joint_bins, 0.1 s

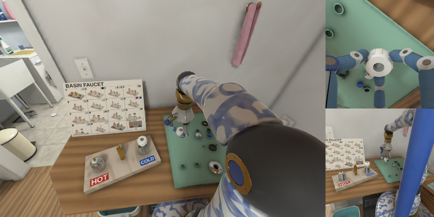R joints 17 -4 16 110 1 73 -4, 399 2 126, 1 0 -100, 100 5 1, 37, tips 0 -28 146, 22 13 146, -24 13 147. Torso joints 375. Base. Camera 25 139 571, 77 -11 -62, -14 -99 0

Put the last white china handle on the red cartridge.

121 127 136 124 129 134 145 41 128 128 128 128 128 128 128 128 128 128 128 128 128
